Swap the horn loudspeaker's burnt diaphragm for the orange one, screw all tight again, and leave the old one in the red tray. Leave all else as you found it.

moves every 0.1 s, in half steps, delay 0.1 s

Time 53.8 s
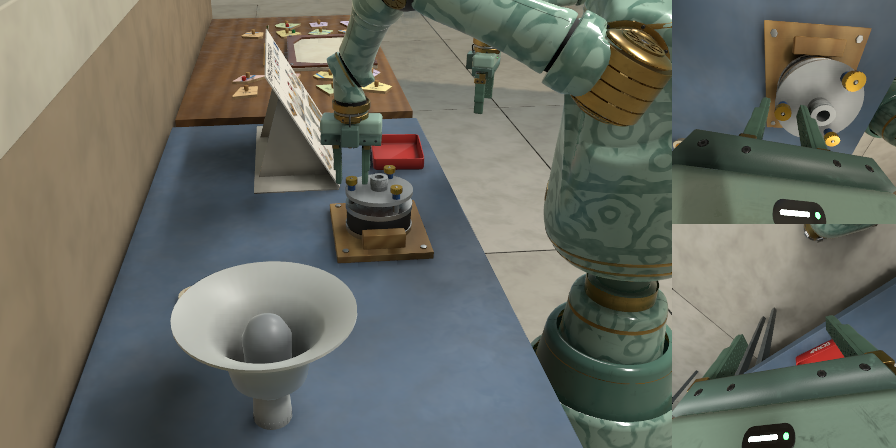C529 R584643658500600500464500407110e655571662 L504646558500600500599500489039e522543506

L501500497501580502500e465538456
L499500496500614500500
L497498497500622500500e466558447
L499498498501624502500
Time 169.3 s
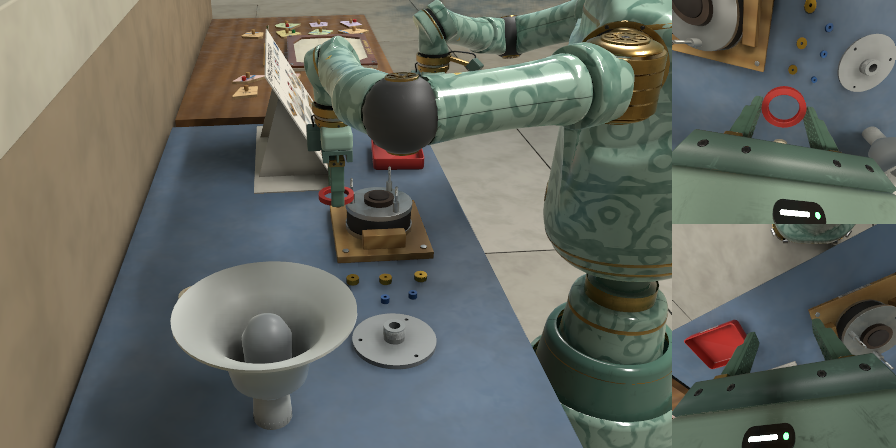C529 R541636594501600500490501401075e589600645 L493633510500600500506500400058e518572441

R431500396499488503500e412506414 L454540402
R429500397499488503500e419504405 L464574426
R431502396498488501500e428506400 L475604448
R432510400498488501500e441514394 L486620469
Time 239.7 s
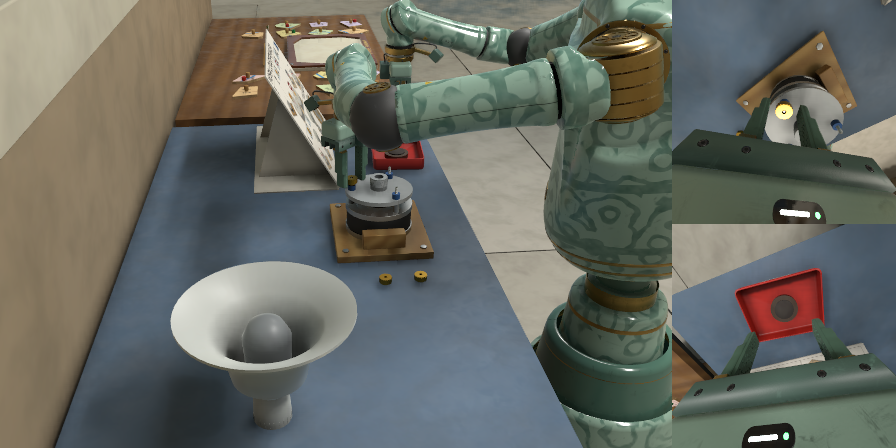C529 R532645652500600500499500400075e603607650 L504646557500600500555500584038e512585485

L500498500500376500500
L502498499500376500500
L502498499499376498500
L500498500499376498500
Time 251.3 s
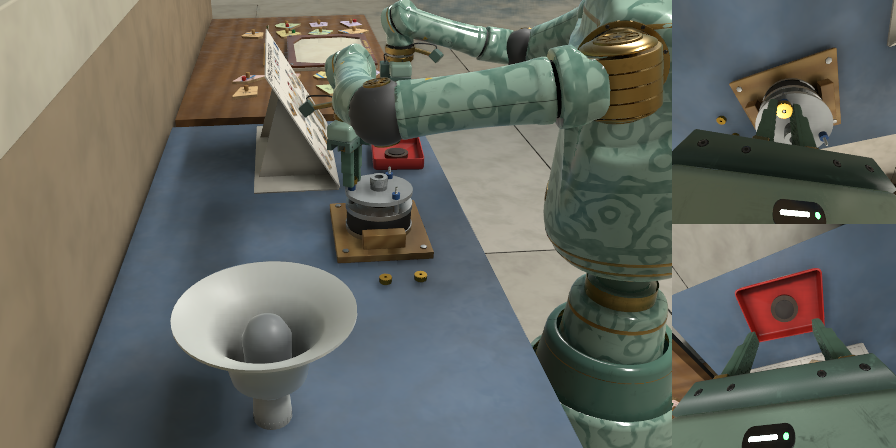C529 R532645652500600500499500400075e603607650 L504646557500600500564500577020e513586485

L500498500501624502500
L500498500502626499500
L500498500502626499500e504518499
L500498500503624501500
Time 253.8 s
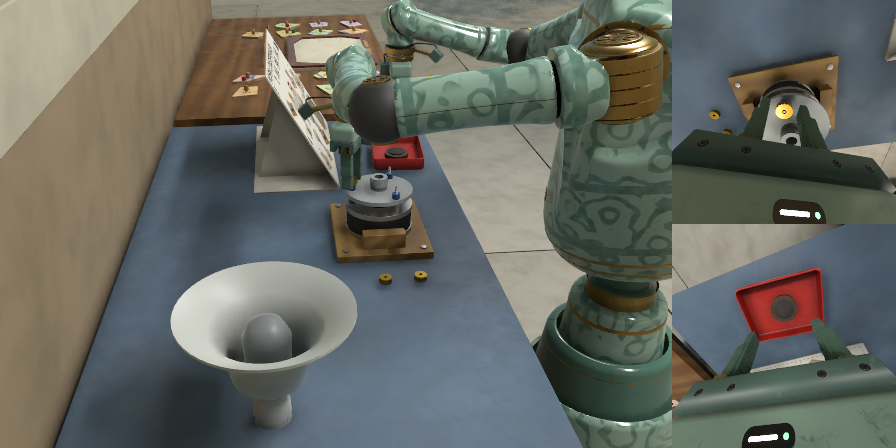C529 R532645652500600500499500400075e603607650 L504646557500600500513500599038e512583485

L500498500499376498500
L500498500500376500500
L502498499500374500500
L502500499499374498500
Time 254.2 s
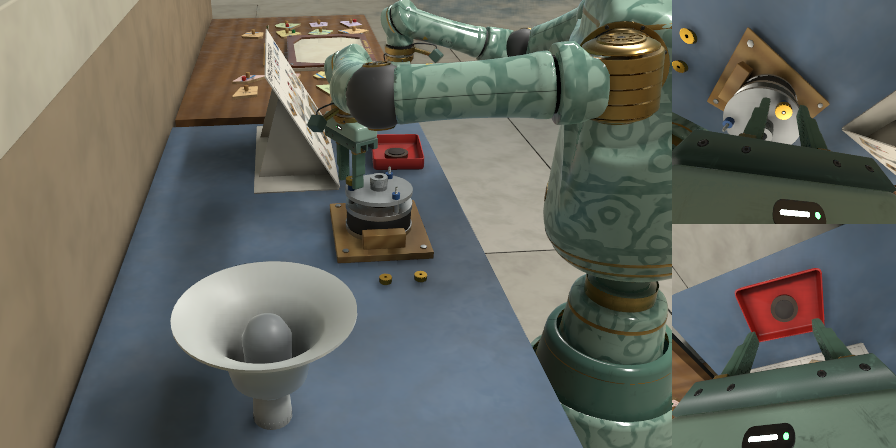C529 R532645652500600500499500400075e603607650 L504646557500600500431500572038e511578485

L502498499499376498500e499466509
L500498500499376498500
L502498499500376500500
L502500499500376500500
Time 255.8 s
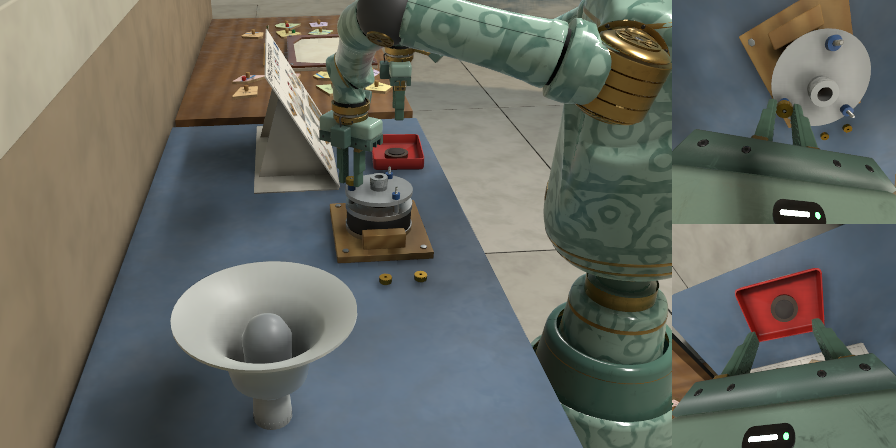C529 R532645652500600500499500400075e603607650 L503646557500600500588500453020e516552496

hold
L500500500500508500500
L500500500500550500500
L502500499500596500500
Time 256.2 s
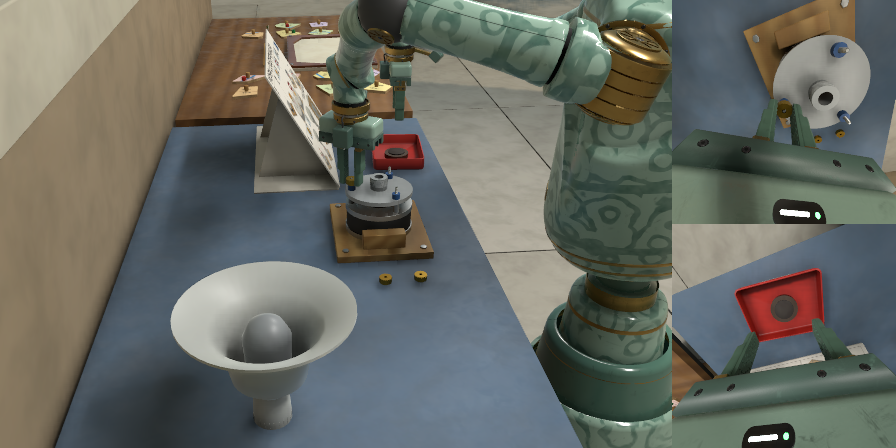C529 R532645652500600500499500400075e603607650 L503646557500600500582500443020e515553496

L502500499501620502500
L502500499503624501500
L502500499502626499500
L502500499500626500500e492532486
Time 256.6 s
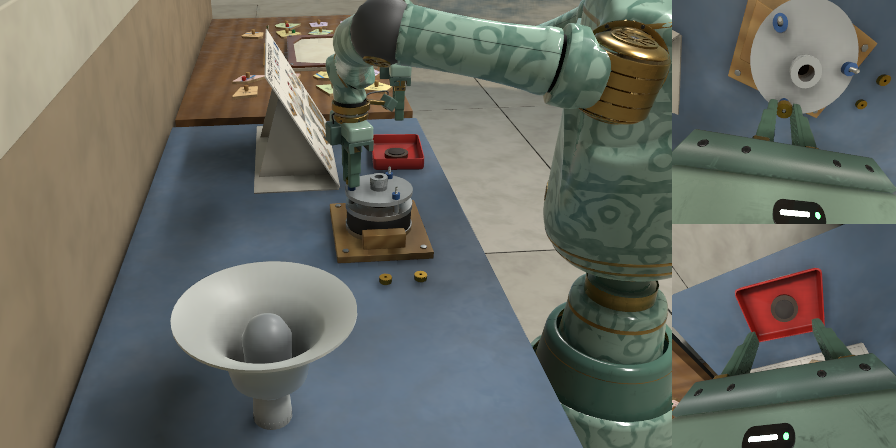C529 R532645652500600500499500400075e603607650 L503646557500600500509500400020e513560491

L501500497500626500500
L501500497500624500500
L501498497501624502500
L501498497503624501500
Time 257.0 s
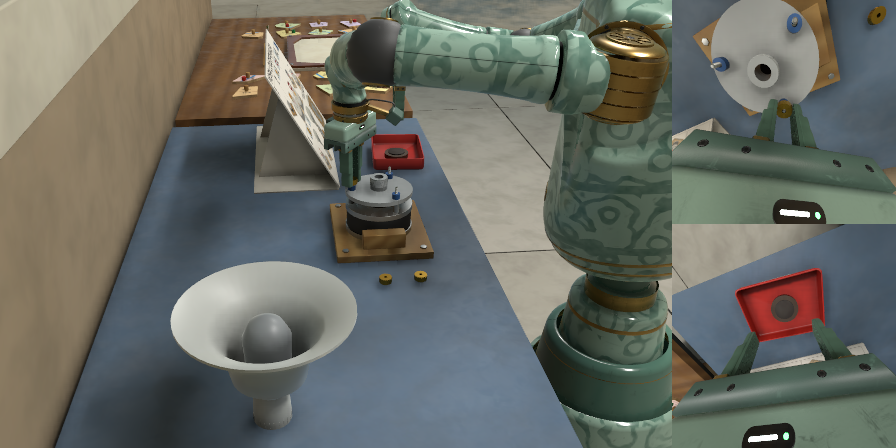C529 R532645652500600500499500400075e603607650 L504646557500600500427500431020e512567489

L501498497500624500500
L501498497500624500500e500526494
L501498497500624500500
L500498496500624500500
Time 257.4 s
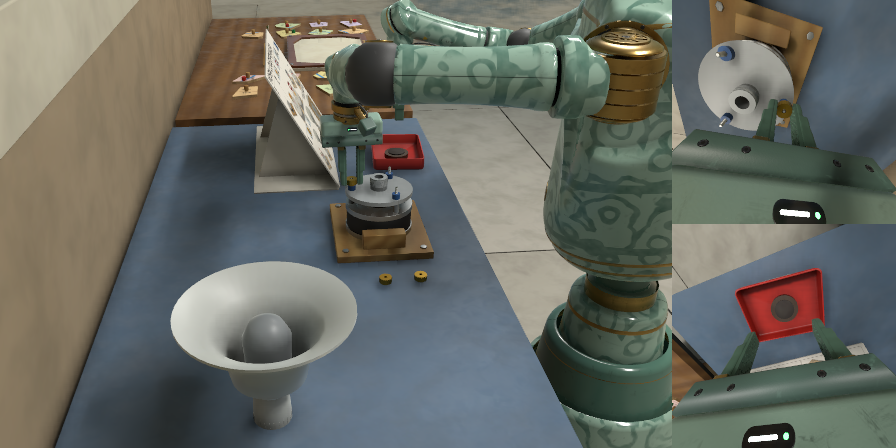C529 R532645652500600500499500400075e603607650 L504646557500600500401500514020e511573487

L500498496501624502500
L500498496501624502500
L499498498501626502500
L499498498501626502500
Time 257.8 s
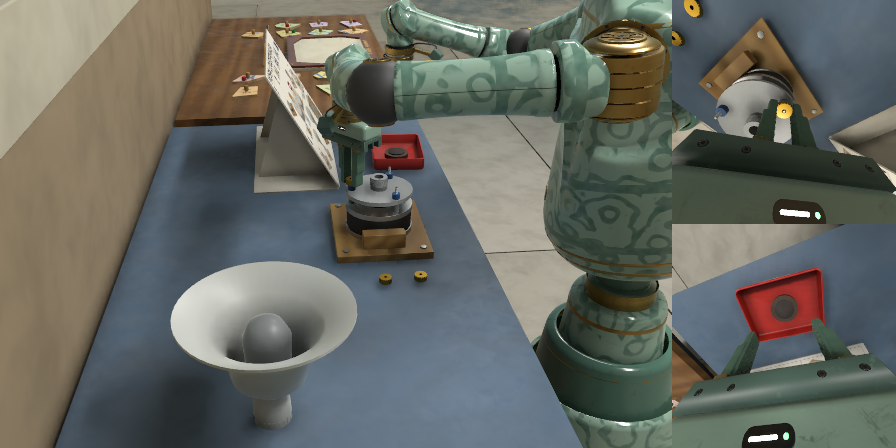C529 R532645652500600500499500400075e603607650 L504646557500600500449501586020e512579486

L499498498501624502500e501518497
L499498498501624502500
L499498498501624502500
L499498498503624501500
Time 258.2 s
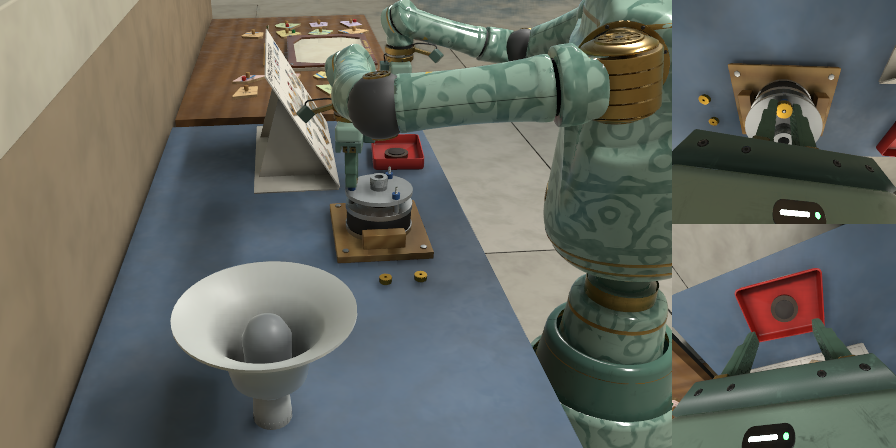C529 R532645652500600500499500400075e603607650 L504646557500600499536501593020e512584485

L499498498503624501500
L499498498503624501500
L500498500500626500500
L500498500500624500500
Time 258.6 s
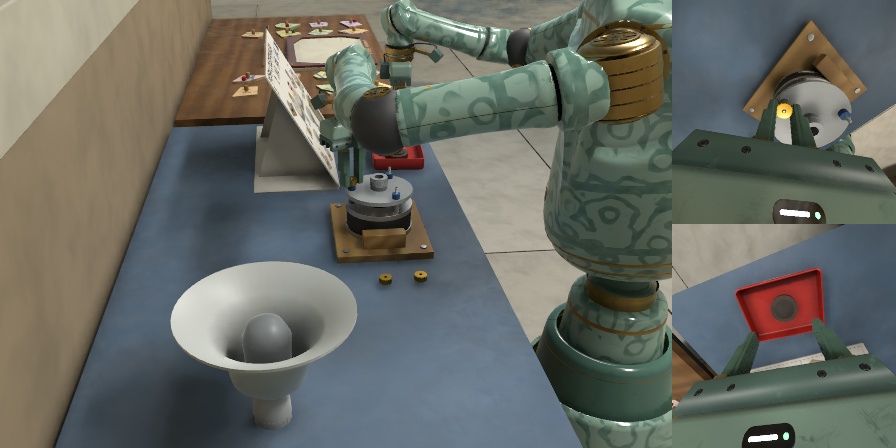C529 R532645652500600500499500400075e603607650 L504646557500600500595500530020e513589485

L500498500500624500500
L500498500502616499500
L502498499502576499500
hold
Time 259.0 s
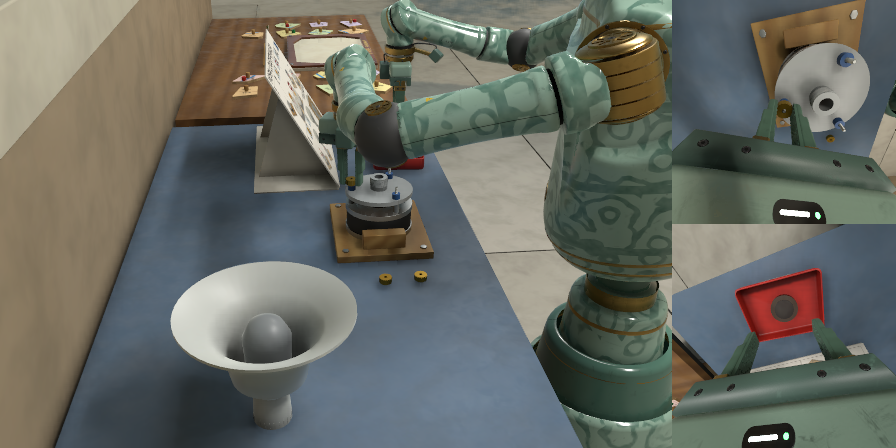C529 R532645652500600500499500400075e603607650 L504646557500600500590500457020e514594485

hold
L502498499500502500500
L502498499500502500515
hold
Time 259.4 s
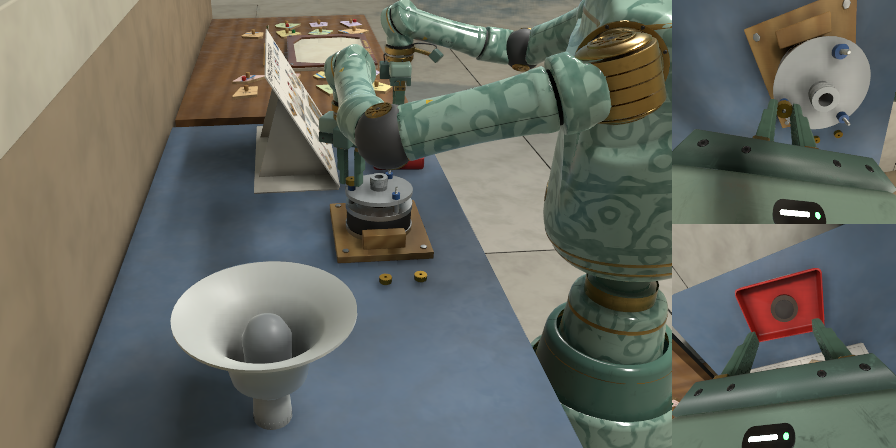C529 R532645652500600500499500400075e603607650 L504646557500600500589500455035e514594485

hold
hold
L500498500500496500500
L500488500500476500500
L503474497500450500500
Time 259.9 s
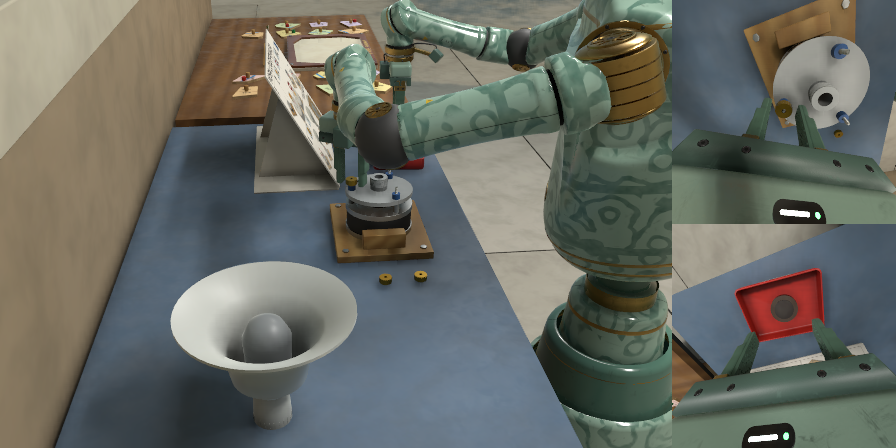C529 R532645652500600500499500400075e603607650 L504646557500600500590500457035e514593485

L506458483500422500500
L512450465500402500500
L522460437500390500500
L530476413500386500500
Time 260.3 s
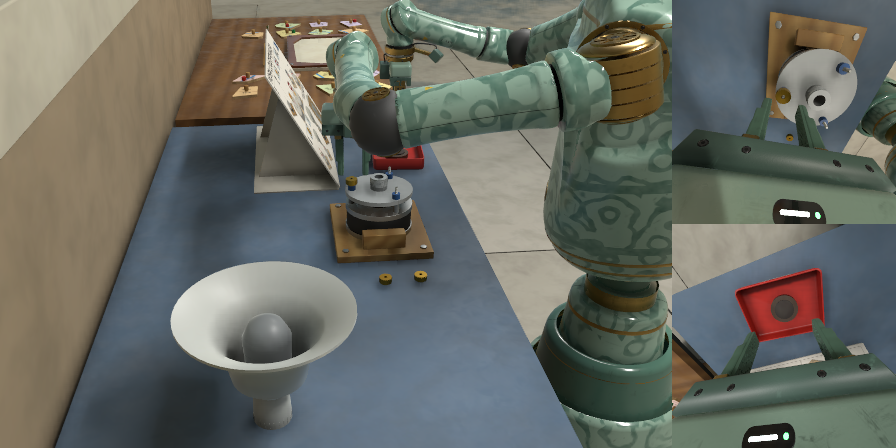C529 R532645652500600500499500400075e603607650 L505638553500600500599500515035e511583477

L536490395499386498500
L536498391499386498500
L535506393499386498500
L532516403499386498500
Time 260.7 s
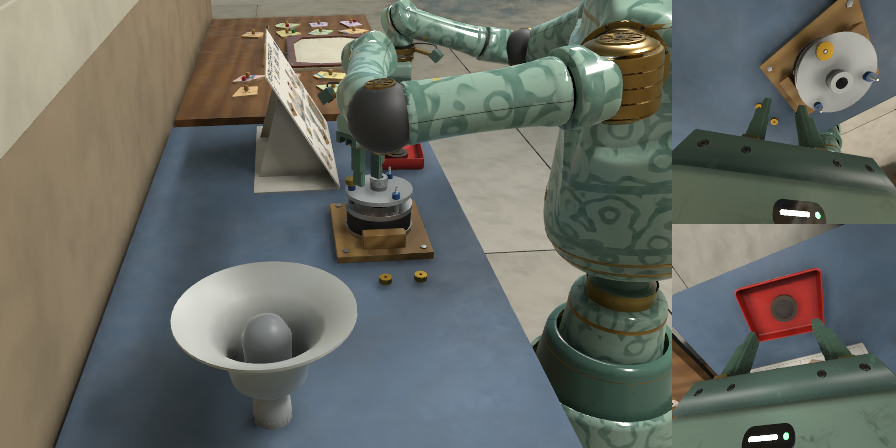C529 R532645652500600500499500400075e603607650 L512636532499600501556500583035e513577455

L527536422499384496500
L519556441497384499500
L513576458497386499500
L510586470499388498500
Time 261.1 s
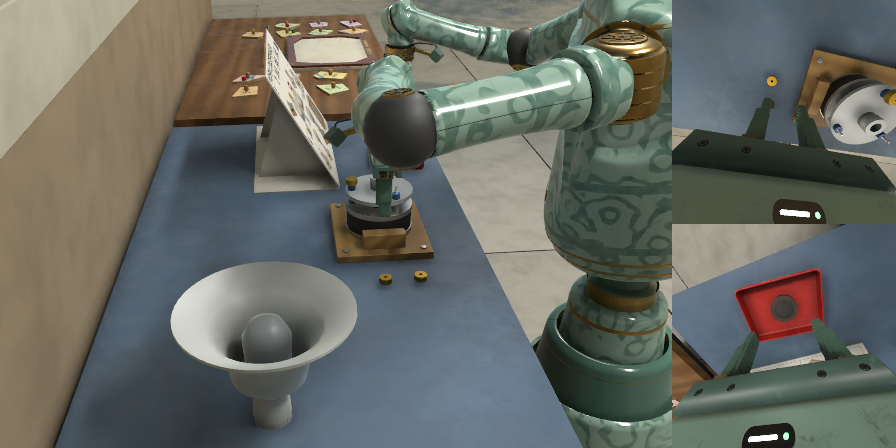C529 R532645652500600500499500400075e603607650 L517645517499600500477500597035e517578444

L506590483499394498500
L503584490500406500500
L502566495500438500500
L501542497500470500500
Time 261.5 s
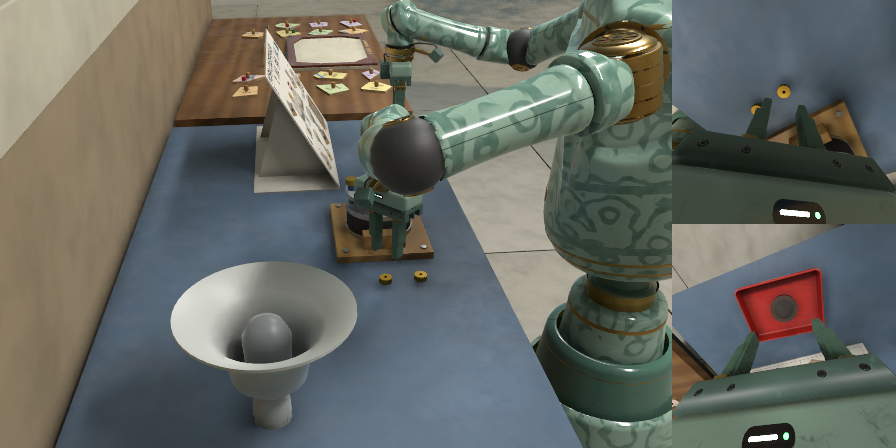C529 R532645652500600500499500400075e603607650 L518663513501600500419501558035e518586444

L500520500501490502500
hold
hold
L502498499
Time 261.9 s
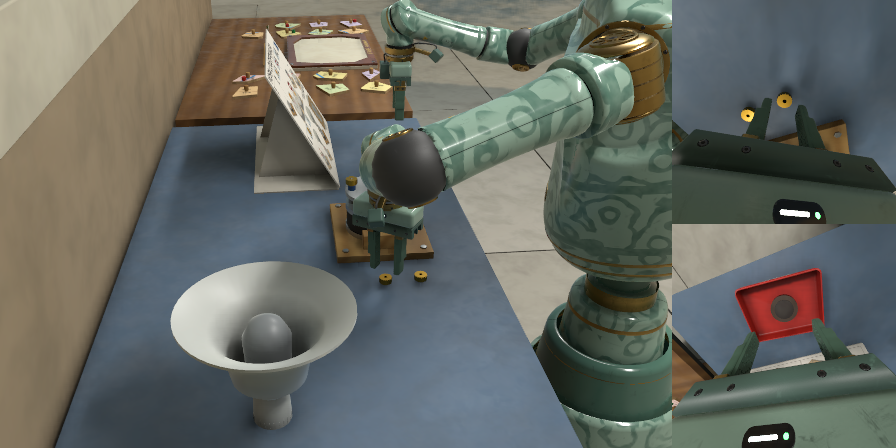C529 R532645652500600500499500400075e603607650 L518667513500600500414500552035e519588444

hold
hold
L499510496
L498522494
L499530496
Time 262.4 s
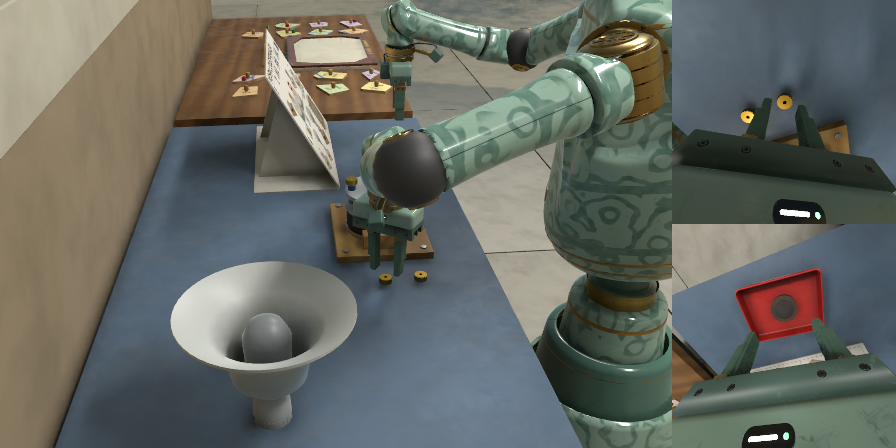C529 R532645652500600500499500400075e603607650 L518669513500600500414500552035e519589444

L499528498
L500516500
hold
hold
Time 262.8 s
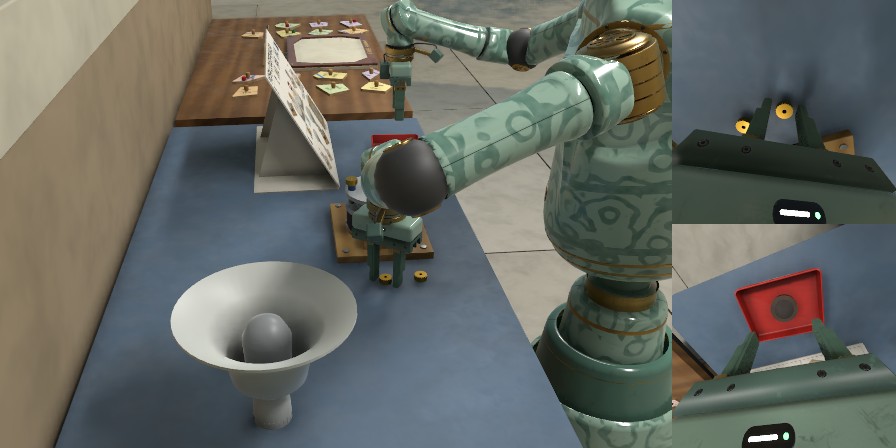C529 R532645652500600500499500400075e603607650 L518673513500600500415500552035e519591444

L500498500500500500466
hold
hold
hold
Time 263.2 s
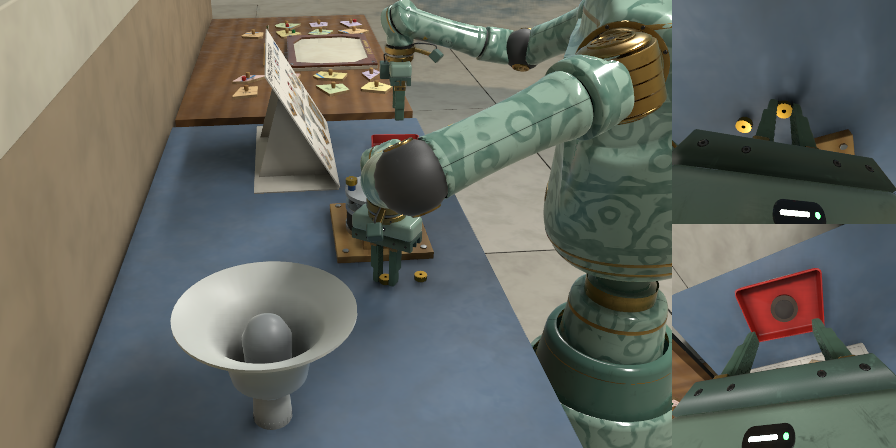C529 R532645652500600500499500400075e603607650 L518673513500600500415500552019e519591444

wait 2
L500484500
L502466499500498500500
L502448499500490500500
L502436499500476500500e493458494
L501428502499444498500
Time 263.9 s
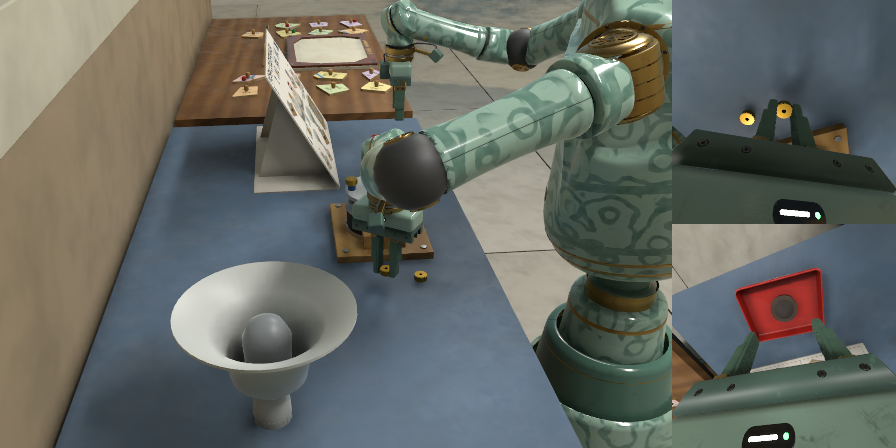C529 R532645652500600500499500400075e603607650 L518665513500600500412500547019e518586443

L502422506499410498500
L504424509499392498500
L505428513499388498500
L506434521499388498500
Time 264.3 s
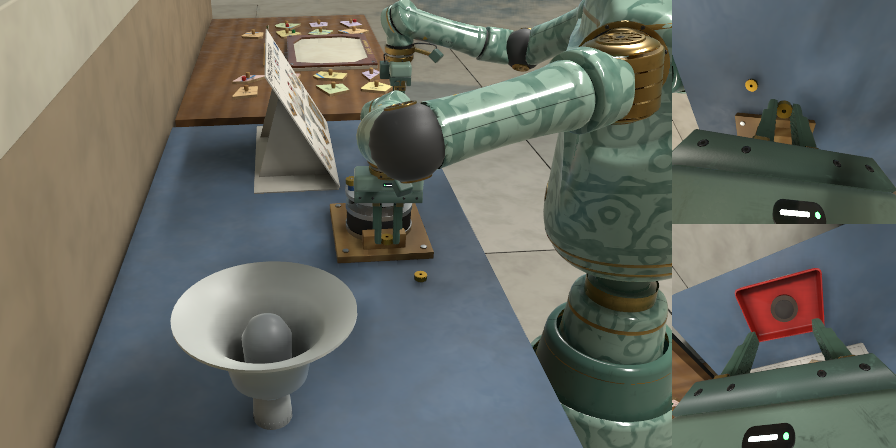C529 R532645652500600500499500400075e603607650 L518650514500600500401500485019e517575443

L507440527500388500500
L506448536500388500500
L509458544500388500500
L512472558499388498500
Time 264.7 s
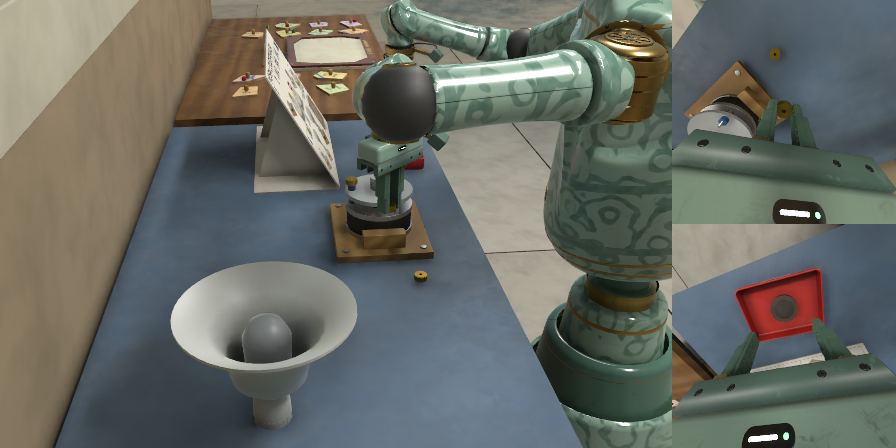C529 R532645652500600500499500400075e603607650 L519638520500600500442500418019e514565451

L513484570501388497500
L513494577502388499500
L514500578500388500500
L514510572500388500500
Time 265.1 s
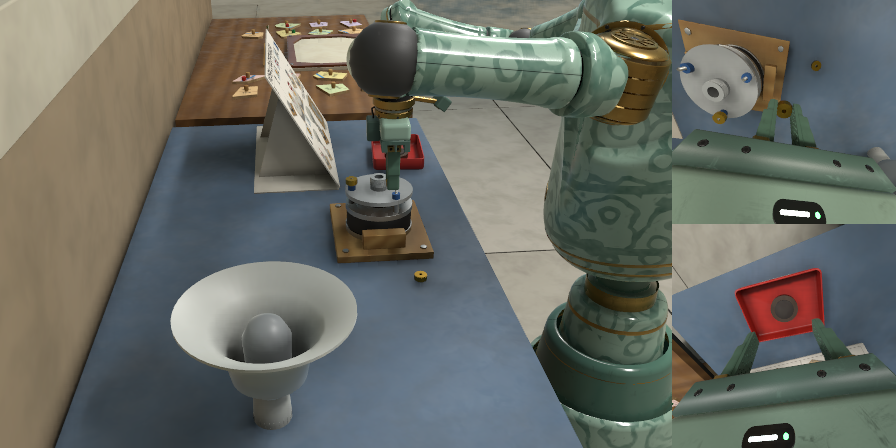C529 R532645652500600500499500400075e603607650 L522635535500600500519500402019e512557468

L515518565502392499500e510454589
L516524545502410499500e536402606
L508524525500434500500e557380611
L497514510501462502500e548416571
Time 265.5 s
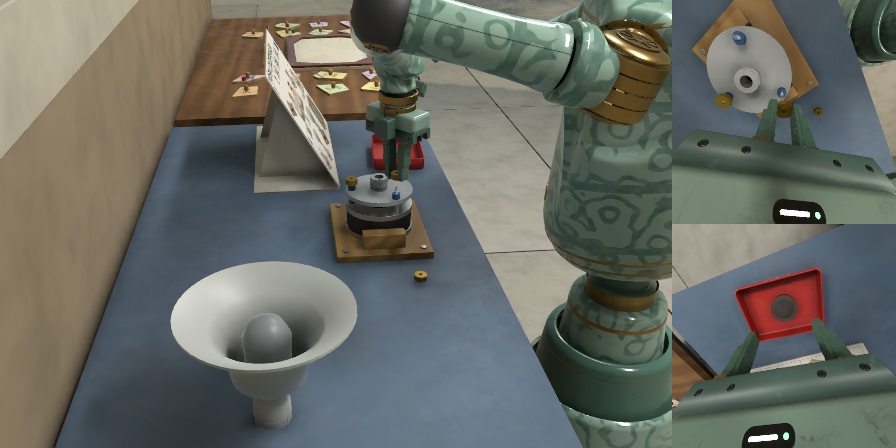C529 R532645652500600500499500400075e603607650 L524640546501600499578499438019e518540490

hold
hold
hold
hold
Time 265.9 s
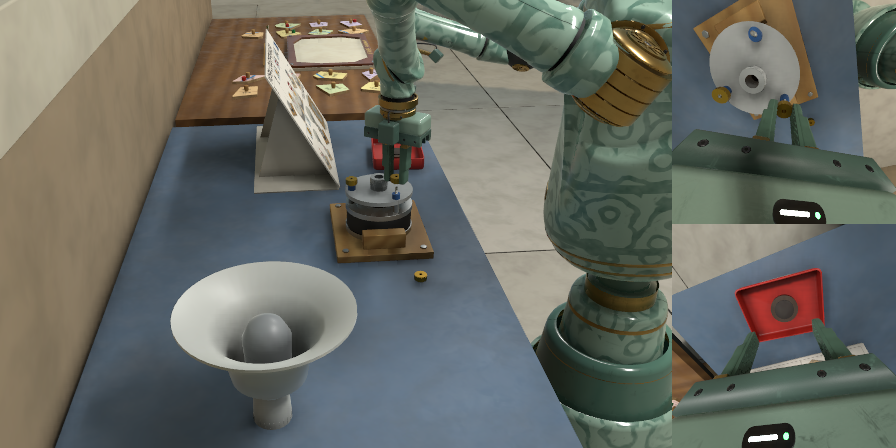C529 R532645652500600500499500400075e603607650 L524641546500600500585500447019e521536493

hold
hold
hold
hold
hold
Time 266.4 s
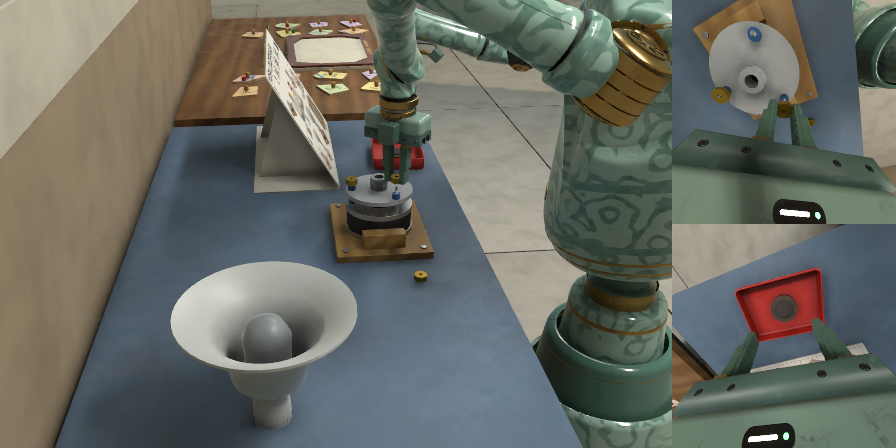C529 R532645652500600500499500400075e603607650 L524641547500600500584500446019e521536493

hold
L501504497
L501510497
L501514497
L500516500
L500518500e501506513
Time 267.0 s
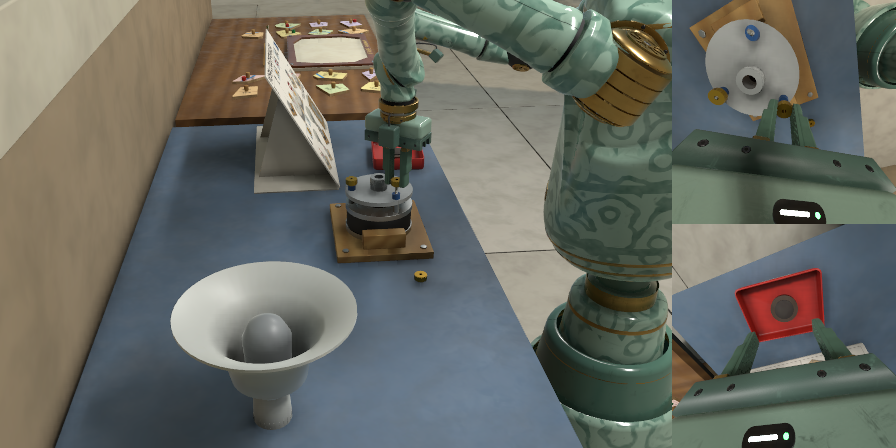C529 R532645652500600500499500400075e603607650 L524643546500600500584500446019e520538494

L501516497
L502508499
L499504498
hold
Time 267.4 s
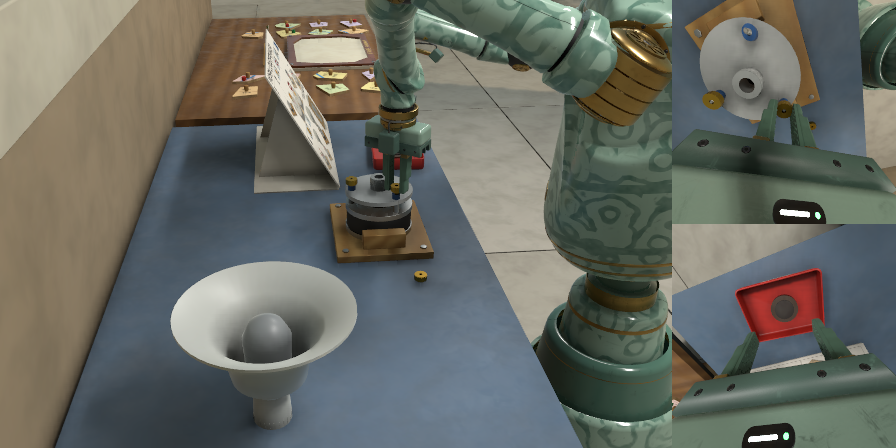C529 R532645652500600500499500400075e603607650 L524646546500600500584500446019e520539495

hold
L499504498501548502500
L499504498501596502500
L499504498501618502500
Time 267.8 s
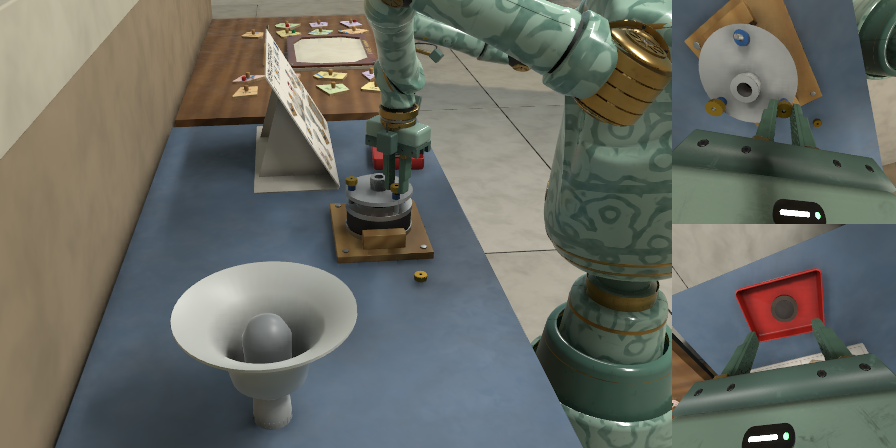C529 R532645652500600500499500400075e603607650 L524646546500600500563500422019e518541493

L499504498500622500500
L499504498500622500500
L499502498501622502500
L499502498501622502500
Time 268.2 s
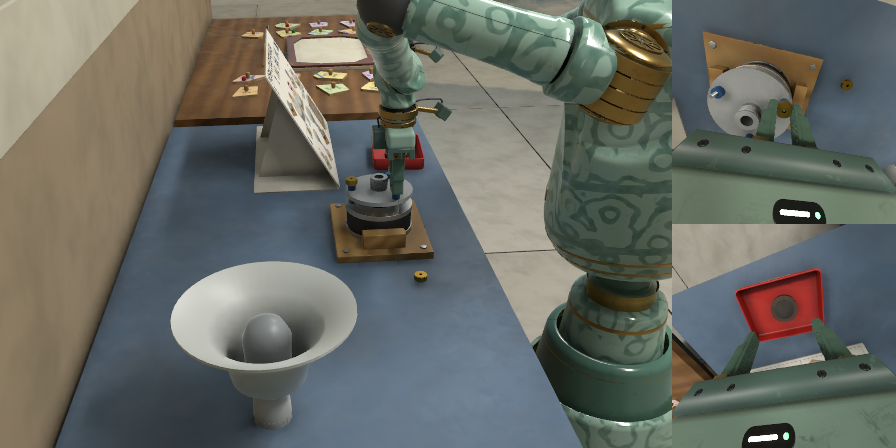C529 R532645652500600500499500400075e603607650 L524646547500600500482500402019e514549487

L499502498500622500500
L499502498500622500500
L499502498502622499500
L499502498500622500500e492530486
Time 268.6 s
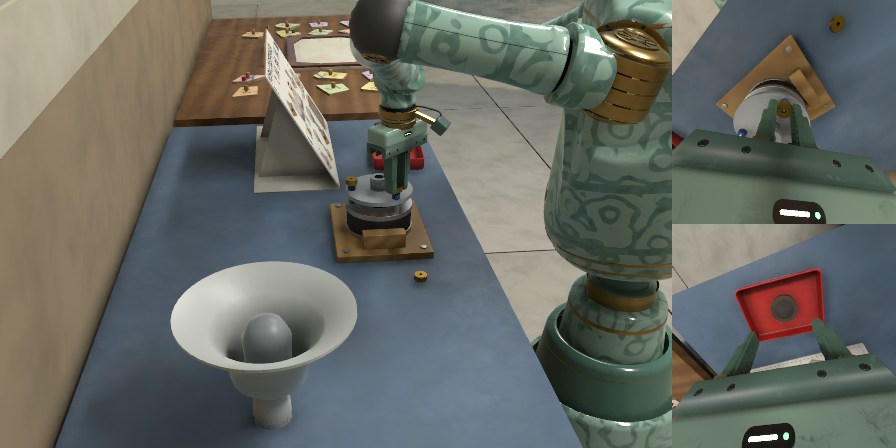C529 R532645652500600500499500400075e603607650 L524646547500600500413500451019e512557483

L499502496501622502500
L499502496501622502500
L499502496501622502500
L499502496500622500500
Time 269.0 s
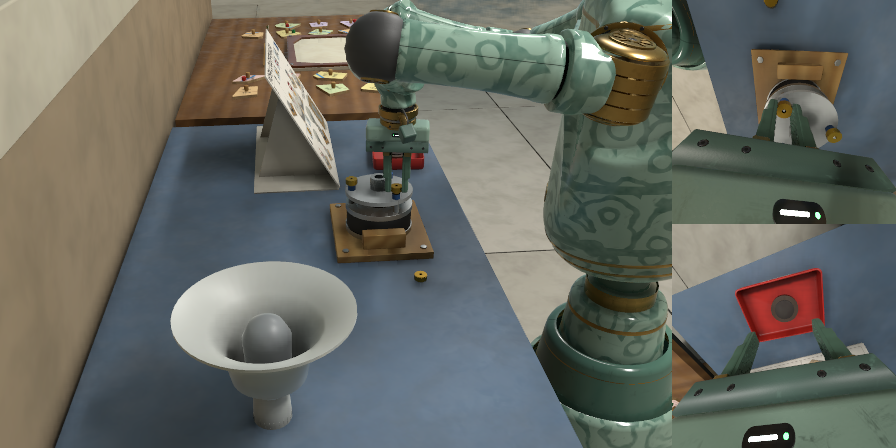C529 R532645652500600500499500400075e603607650 L524646547500600500406500535019e511563480

L499500496500622500500
L499500496501622502500
L499500496501622502500
L499500496501622502500
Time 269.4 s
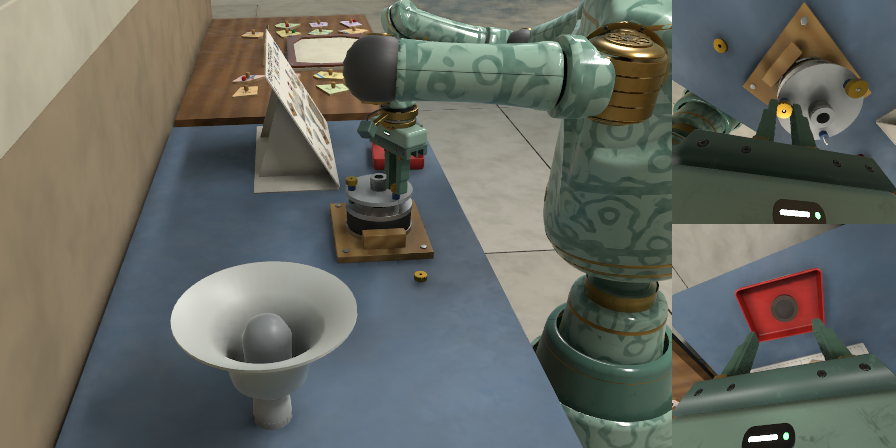C529 R532645652500600500499500400075e603607650 L524646547500600500466500594019e510569478

L499500496501622502500
L499500496500622500500e501522491
L499500496500622500500
L499500496501622502500
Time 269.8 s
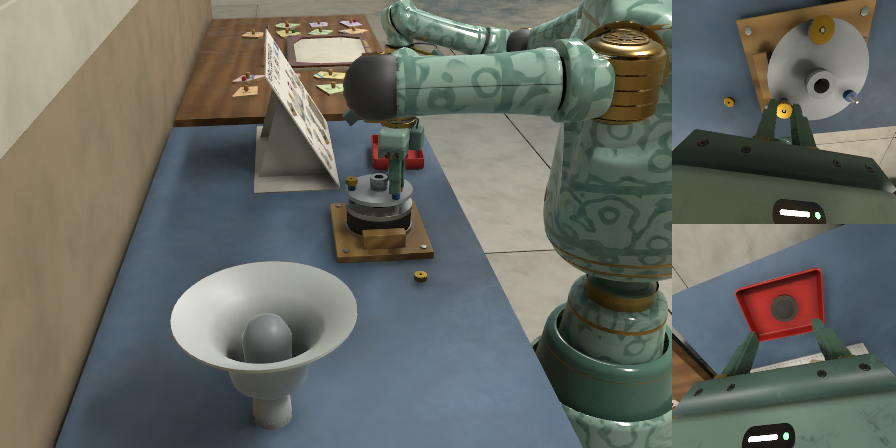C529 R532645652500600500499500400075e603607650 L524646547500600499550500587019e510575477

L499500496501622502500
L499500498500622500500
L499500498500622500500
L499500498502622499500
